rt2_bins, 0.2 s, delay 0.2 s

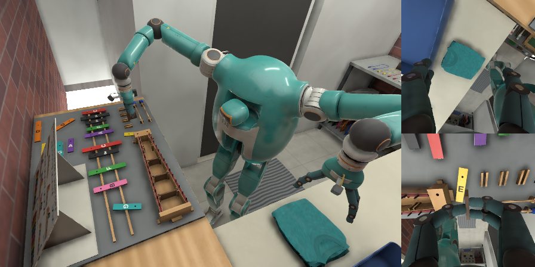R 328 -468 940, -7 4 -100, -43 -90 0, 1, tips 0 -10 128, 12 8 130, -12 7 130. L 339 403 1114, 0 0 -100, 0 -100 0, 126, tips 0 75 145, 12 -74 147, -12 -74 147. Base. Camera 872 348 1646, -62 -44 -65, -63 77 8

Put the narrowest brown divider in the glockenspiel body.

0 138 163 128 131 132 128 255 128 128 128 128 128 128 128 128 128 128 128 128 128 128 128 0 128 128 128 128 128 128 128 128 128 128 128 128
